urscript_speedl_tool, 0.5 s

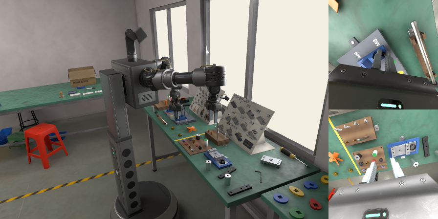R 266 593 1296, 0 100 0, 35 0 -94, 41. L 53 765 1762, 2 100 0, -89 2 45, 12. Base. Camera 810, -3 36 93, 100 7 0

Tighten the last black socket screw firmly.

speedl(in_tool([0.000, 0.000, 0.000, 0.00, 0.00, 0.00]), a=5) # right
rq_move(160) # right
speedl(in_tool([0.000, 0.000, 0.000, 0.00, 0.00, 0.41]), a=5) # left
rq_move(193) # left
set_base([0.000, 0.000, 0.000])
